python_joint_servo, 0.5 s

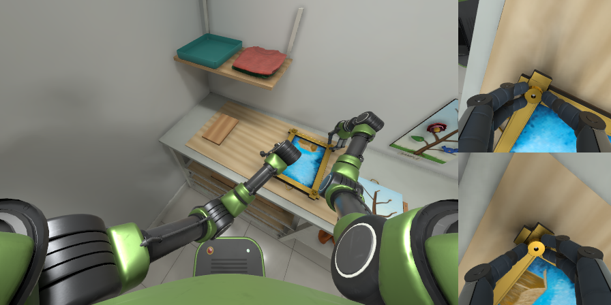R joints 36 41 65 25 -78 137, 635 -579 853, -5 0 -100, -99 -12 5, 18, tips 0 -18 145, 12 18 146, -12 18 147. L joints -52 30 84 -23 -84 -145, 480 -222 853, -5 2 -100, 97 -22 -6, 17, tips 0 18 144, 12 -17 146, -12 -17 146. Torso joints 543. Base. Head 0 55. Camera 107 -3 1538, 57 0 -82, 0 -100 0
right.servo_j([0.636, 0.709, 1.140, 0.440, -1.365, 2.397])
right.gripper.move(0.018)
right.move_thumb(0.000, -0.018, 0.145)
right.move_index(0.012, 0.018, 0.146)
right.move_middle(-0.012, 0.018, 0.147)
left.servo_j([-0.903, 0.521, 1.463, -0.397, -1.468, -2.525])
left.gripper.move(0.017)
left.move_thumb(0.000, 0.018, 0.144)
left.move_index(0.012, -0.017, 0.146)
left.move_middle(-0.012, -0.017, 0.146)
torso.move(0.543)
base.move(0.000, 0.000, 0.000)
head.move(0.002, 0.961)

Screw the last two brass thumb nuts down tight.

right.servo_j([0.658, 0.760, 1.050, 0.590, -1.498, 2.072])
right.gripper.move(0.029)
right.move_thumb(0.000, -0.024, 0.145)
right.move_index(0.012, 0.023, 0.146)
right.move_middle(-0.012, 0.023, 0.146)
left.servo_j([-0.928, 0.561, 1.402, -0.563, -1.596, -2.219])
left.gripper.move(0.026)
left.move_thumb(0.000, 0.022, 0.145)
left.move_index(0.012, -0.022, 0.146)
left.move_middle(-0.012, -0.021, 0.146)
base.move(0.000, 0.000, -0.001)
head.move(0.001, 0.960)
